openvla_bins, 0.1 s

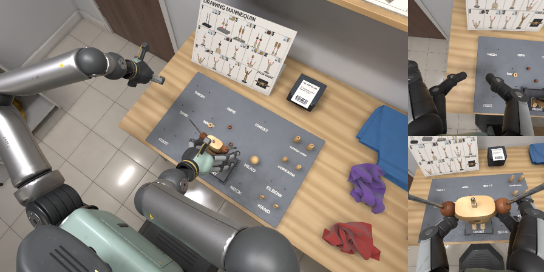R 29 35 800, 46 -36 81, 83 50 -25, 54, tips 0 -37 145, 23 78 145, 0 35 147, -23 78 145. L -181 -227 932, 35 -11 93, 82 51 -25, 35, tips 0 28 145, 23 -101 130, 0 -25 146, -23 -102 129. Base. Camera 1049, -9 -32 -94

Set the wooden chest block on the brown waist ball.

128 128 128 128 128 128 112 128 128 128 128 128 128 128 128 128 128 128 128 137 135 134 125 126 129 63 128 127 128 128 128 128 128 130 128 128 128 128 128 128 128
